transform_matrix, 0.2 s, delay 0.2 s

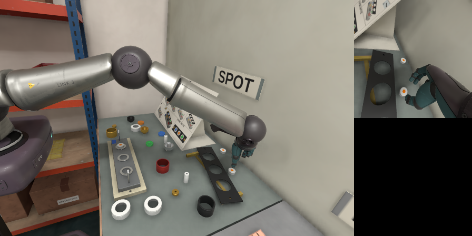R 768 -110 63, 3 3 -100, 76 65 4, 36, tips 15 21 124, 24 72 125, 6 72 125, -10 40 66, -21 39 59. Base. Camera 328 -475 472, 39 82 -43, 91 -40 7
matrix: -0.648 0.761 0.027 0.768 0.762 0.647 0.028 -0.110 0.004 0.039 -0.999 0.063; gripper: 0.036; thumb: 0.015 0.021 0.124; index: 0.024 0.072 0.125; middle: 0.006 0.072 0.125; ring: -0.010 0.040 0.066; little: -0.021 0.039 0.059
base: 0.000 0.000 0.000

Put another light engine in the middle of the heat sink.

matrix: -0.648 0.761 0.027 0.769 0.762 0.647 0.029 -0.110 0.004 0.039 -0.999 0.019; gripper: 0.027; thumb: 0.015 0.026 0.124; index: 0.024 0.067 0.125; middle: 0.006 0.067 0.125
